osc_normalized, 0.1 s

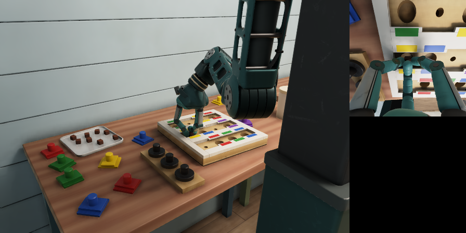R 381 -44 40, 0 0 -100, -45 -89 0, 11, tips 0 -16 152, 14 8 152, 9 -5 135. Base. Camera -286 366 411, 82 -43 -37, -46 -89 0

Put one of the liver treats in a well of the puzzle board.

[0.000, 0.000, 0.000, 0.000, 0.000, 0.000, 0.80, 0.000, -0.079, 0.012, 0.095, 0.053, 0.022, 0.000, 0.000, 0.000, 0.000, 0.000, 0.000]
